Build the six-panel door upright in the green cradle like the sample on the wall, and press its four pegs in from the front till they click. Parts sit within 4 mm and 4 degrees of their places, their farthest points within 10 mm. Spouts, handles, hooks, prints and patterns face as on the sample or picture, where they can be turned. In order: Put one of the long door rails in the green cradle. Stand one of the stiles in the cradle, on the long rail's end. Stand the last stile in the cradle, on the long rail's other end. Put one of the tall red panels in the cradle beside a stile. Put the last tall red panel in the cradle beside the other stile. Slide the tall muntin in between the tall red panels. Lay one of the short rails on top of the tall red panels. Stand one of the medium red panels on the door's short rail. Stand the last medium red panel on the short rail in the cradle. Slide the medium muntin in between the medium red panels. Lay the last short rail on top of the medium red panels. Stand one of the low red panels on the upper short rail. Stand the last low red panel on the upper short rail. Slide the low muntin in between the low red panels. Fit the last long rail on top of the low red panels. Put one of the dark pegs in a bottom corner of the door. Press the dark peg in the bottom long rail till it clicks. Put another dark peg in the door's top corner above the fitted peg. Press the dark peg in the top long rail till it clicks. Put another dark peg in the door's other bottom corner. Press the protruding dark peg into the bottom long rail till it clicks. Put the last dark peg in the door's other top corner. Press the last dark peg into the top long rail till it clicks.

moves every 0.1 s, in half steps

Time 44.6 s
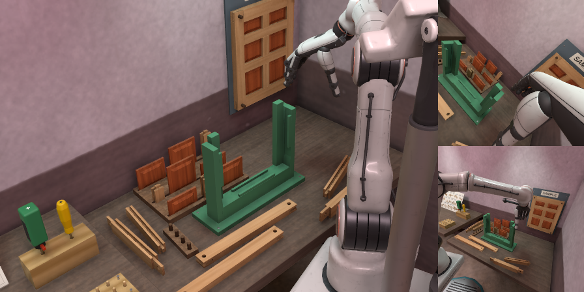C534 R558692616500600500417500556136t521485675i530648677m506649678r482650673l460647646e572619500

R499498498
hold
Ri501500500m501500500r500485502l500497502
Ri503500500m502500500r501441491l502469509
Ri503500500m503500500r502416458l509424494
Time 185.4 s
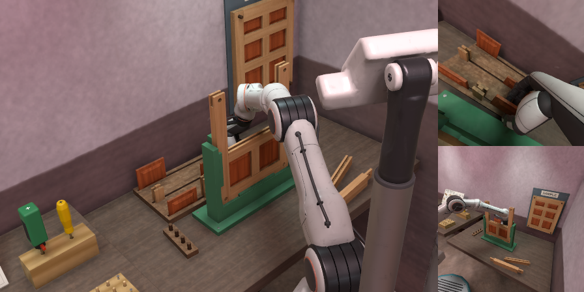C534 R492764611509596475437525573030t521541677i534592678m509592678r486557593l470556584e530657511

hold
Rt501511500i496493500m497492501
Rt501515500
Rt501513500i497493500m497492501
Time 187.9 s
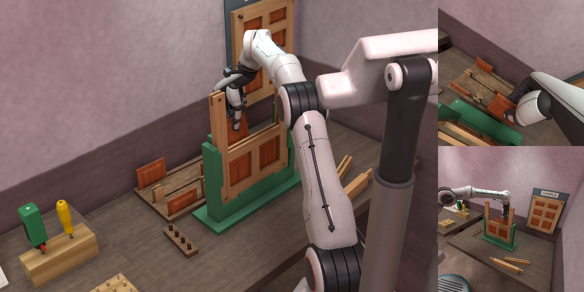C534 R496717608507597478435521573010t521554678i530586681m505584681r486557594l470556584e535641499

R518408437512494504500
R522420429514494503500
R525442421511496502500
R526464419509498501500
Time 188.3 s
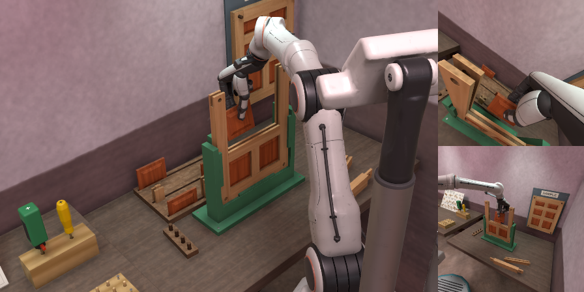C534 R501700594504599489432511573010t521554678i530586681m505584681r486557594l470556584e540624478

R521486438
R516498459500498500500
R509504479
R505502490
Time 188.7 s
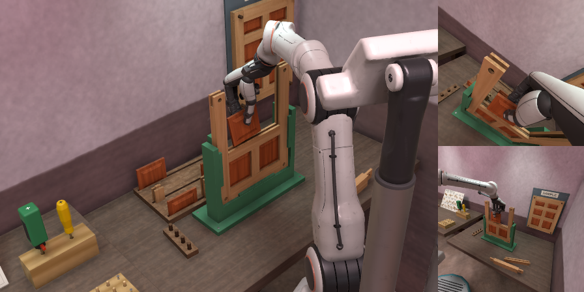C534 R504699585504600492431509572010t521554678i530586681m505584681r486557594l470556584e542619468

R501498497499500498500
hold
R499498498
hold
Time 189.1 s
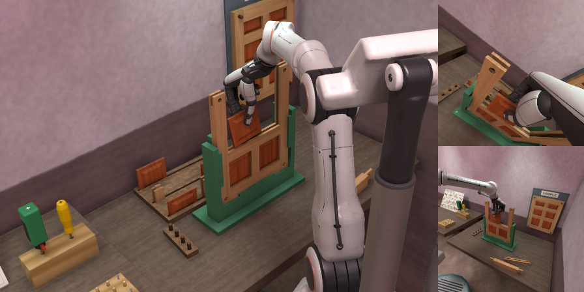C534 R504699584505600491431510572010t521554678i530586681m505584681r486557594l470556584e542619468

hold
R500498496503500503500
R499496492506500504500
R498496490507500506500
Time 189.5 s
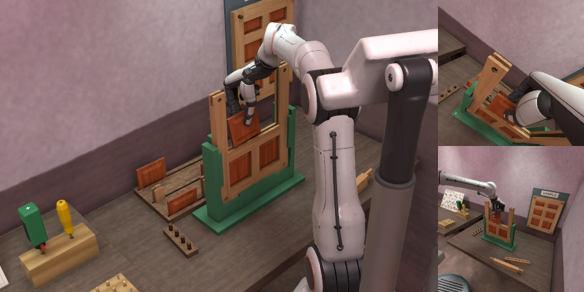C534 R504699584503600494431506572010t521554678i530586681m505584681r486557594l470556584e542619466

R496498491507500508500
R496498491507498508500
R496496489509498507500
R489502483509500507500
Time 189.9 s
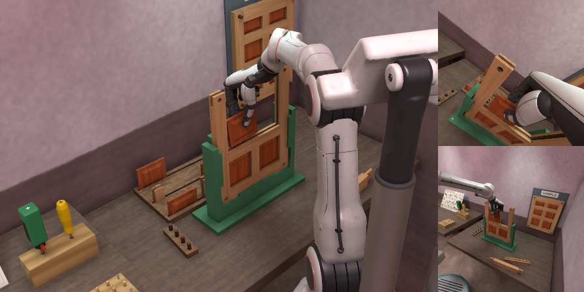C534 R503699582497600501431498572010t521554678i530586681m505584681r486557594l470556584e543617461

R482506477508500510500
R485506482502500510500
R494506491495500510500
R498510494495500509500
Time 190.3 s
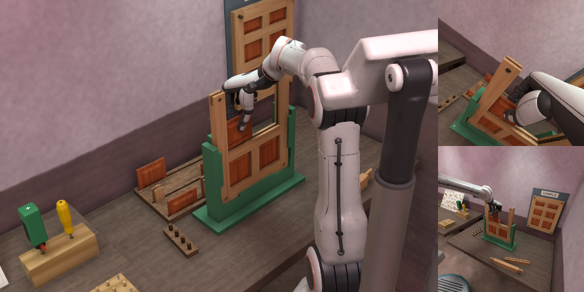C534 R500701579490599501431492572010t521554678i530586681m505584681r486557594l470556584e544616458

R496516495
R497516497498500501500
R499516496
hold
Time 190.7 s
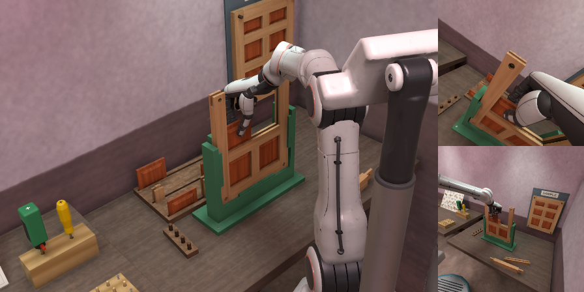C534 R499705579489599500431493572010t521554678i530586681m505584681r486557594l470556584e544617459

R500502496
hold
hold
R499500498
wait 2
Rt498502499i499490497m501492497
Rt499501500i500497499m500497499
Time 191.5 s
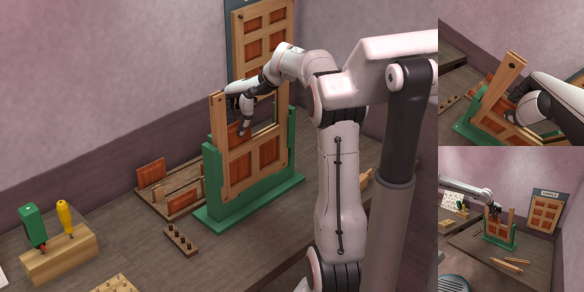C534 R499705579489599500431492572011t521552678i530585681m505584681r486557594l470556584e544617459

Rt501500500i500501500m500501500
Rt500501499i500502500m500502500
Rt501500499i499503500m500503500
Rt500498500i499502500m499502500
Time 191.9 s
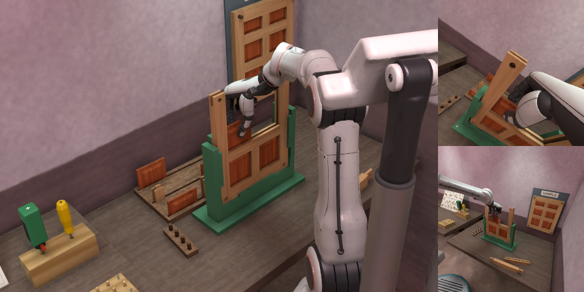C534 R499705579489599500431493572015t521551678i530588681m505586681r486557594l470556584e544617459

Rt500494500i500504499m500504499
Rt500491499i502505498m502507498
Rt501488499i503509498m503511497
Rt501486499i503511499m503513498
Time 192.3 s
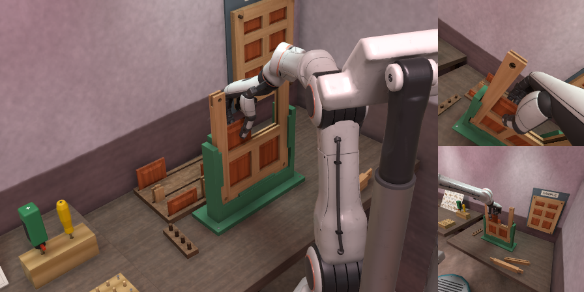C534 R499705579489599500431493572030t521543677i531593679m506594679r486557594l470556584e544617459

Rt500484500i502513499m502515499
Rt500483500i501515500m502516500
Rt500482500i501516500m501517500
Rt500482500i500517500m501517500
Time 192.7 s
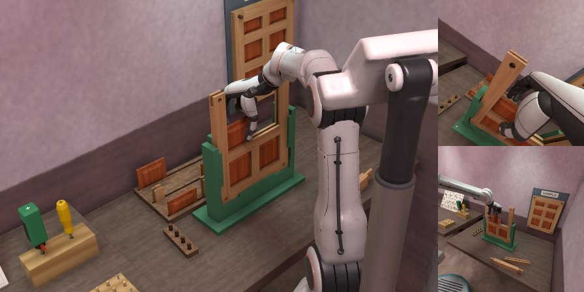C534 R499705579489599500431493572075t521519677i534614679m509617678r486557594l470556584e544617459

Rt500482500i500517500m500517500
Rt500483500i500517500m500517500
Rt500483500i500517500m500517500
Rt500484500i500514500m500517500
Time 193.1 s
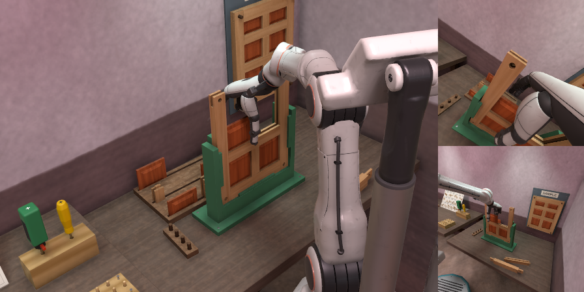C534 R499705579489599500431493572121t521496677i534638679m509639679r486557594l470556584e544617459

Rt500488499i500507500m500510499
Ri500505499m500504499
hold
hold
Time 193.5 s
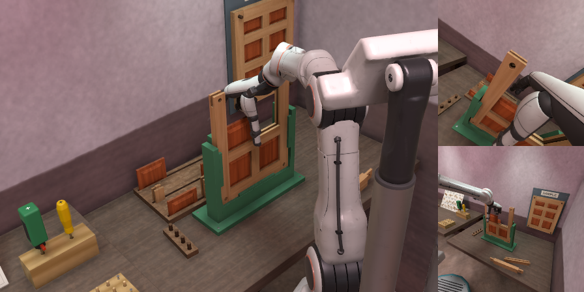C534 R499705579489599500431493572136t521487676i534645678m509646678r486557594l470556584e544617459

R501498497
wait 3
R502494499
R501476497
R500456500
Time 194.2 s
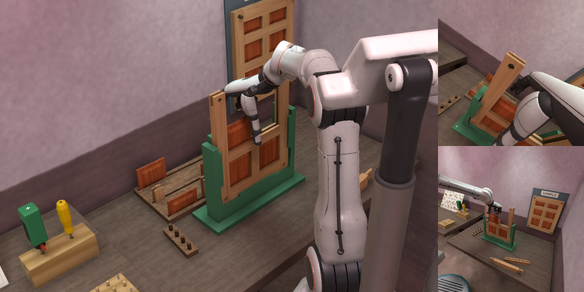C534 R499703579489599500431493572136t521487676i534645678m509646678r486557594l470556584e544616459

R497448508496506500500
R494448517492514501500
R488458530489520500500
R483468543489524500500
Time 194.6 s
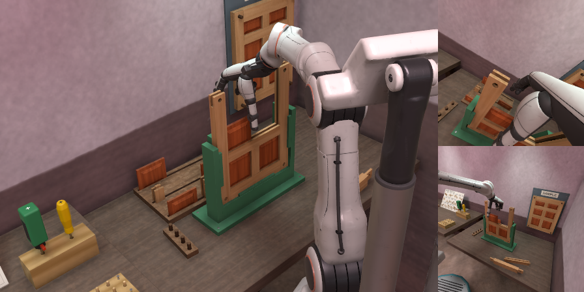C534 R498693582488599496437495577136t521487676i534645678m509646678r486557594l470556584e543617461

R477478552489524500500
R474484555489526500500
R469492557491526499500
R467500558492528501500
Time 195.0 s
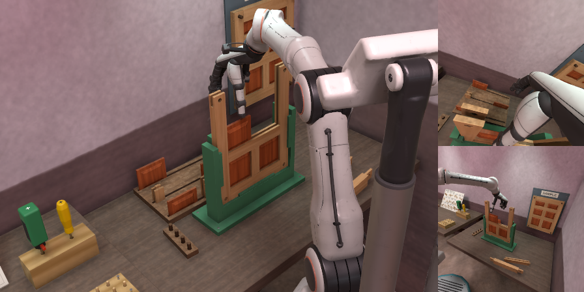C534 R492689595487599488455505589136t521487676i534645678m509646678r486557594l470556584e539622473

R463508553494528502500
R460514546496528501500
R456520536498526501500
R454524531498528501500
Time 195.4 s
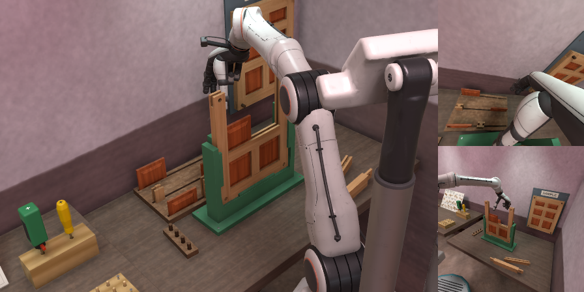C534 R483692605484598486474510596136t521487676i534645678m509646678r486557594l470556584e534628483

R451526523498528501500
R449528518500528500500
R449530513501528502500
R446534510501528502500
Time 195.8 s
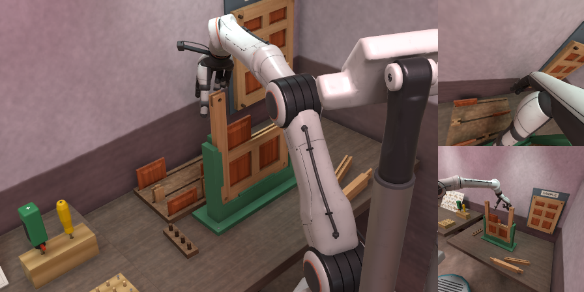C534 R472699610480597488496512599136t521487676i534645678m509646678r486557594l470556584e527633488

R448534505501528502500
R448534503503528503500
R449534503503526503500
R449538501503528503500
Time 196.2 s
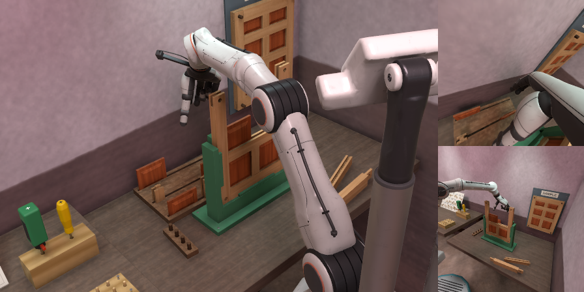C534 R461707612477597493517511598136t521487676i534645678m509646678r486557594l470556584e520637490

R448540499504528505500
R447538497504528505500
R449538496504528505500
R453540495507526506500
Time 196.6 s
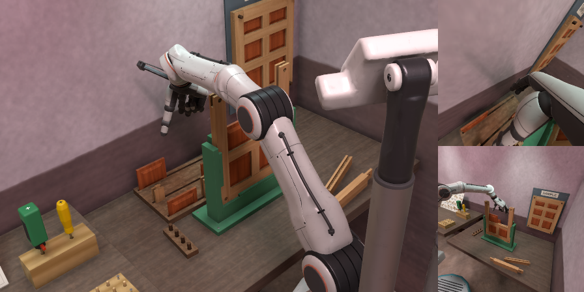C534 R450715613473596500535510593136t521487676i534645678m509646678r486557594l470556584e512641491

R453540495507526506500
R455542494507526506500
R457540493509526507500
R458542493509526507500
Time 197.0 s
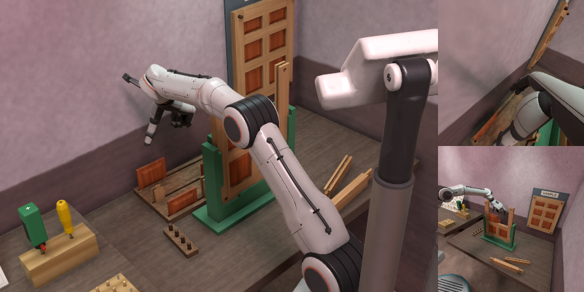C534 R439725612470595512555507584136t521487676i534645678m509646678r486557594l470556584e505647492

R460544492509526507500
R465544492509526507500
R469544491510526509500
R473544491510524509500
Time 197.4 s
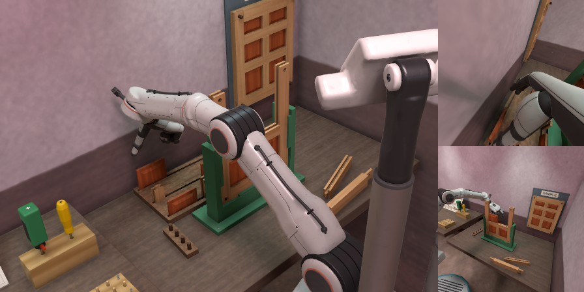C534 R431734612468592523568505573136t521487676i534645678m509646678r486557594l470556584e497654492

R477546492512524508500
R483546494511524506500
R487536494509518505500
R494526496504510505500
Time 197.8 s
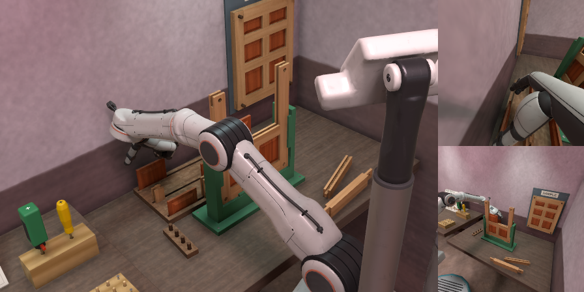C534 R426745611469588537581504559136t521487676i534645678m509646678r486557594l470556584e491661492

R499514498503504503500
R502506499
R501502497
hold
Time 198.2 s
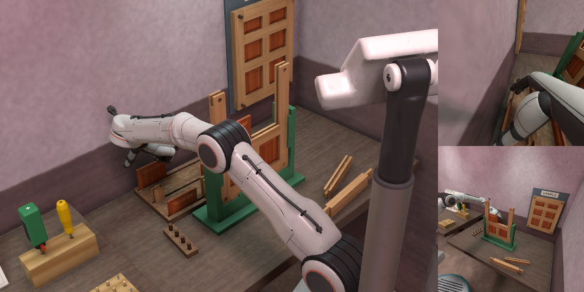C534 R426747611468587539582504557136t521487676i534645678m509646678r486557594l470556584e491662492

hold
hold
hold
R502498499
R503498501
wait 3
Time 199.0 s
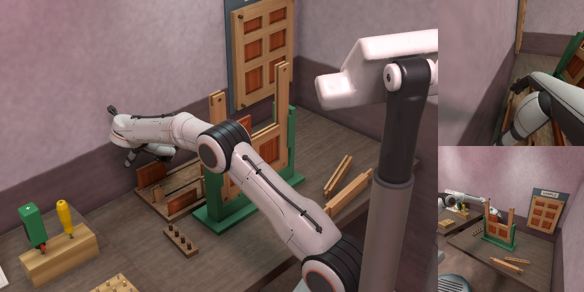C534 R426747611468587538582504558136t521487676i534645678m509646678r486557594l470556584e491662493

R503512497498502501500t500507500i500493500m500495500
R505530496
R504546499t500506500i500494500m500494500
R502548499t500503500i500497500m500494500
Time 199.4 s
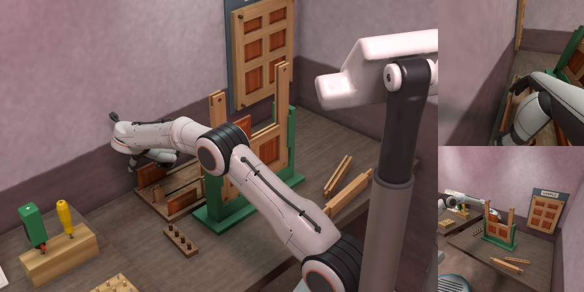C534 R426755611468587538582505557123t521495676i534637678m509640678r486557594l470556584e490664494

R502538499t500505501i500497501m500498501
R501526497t500502500i500499500m500497500
hold
R501502497
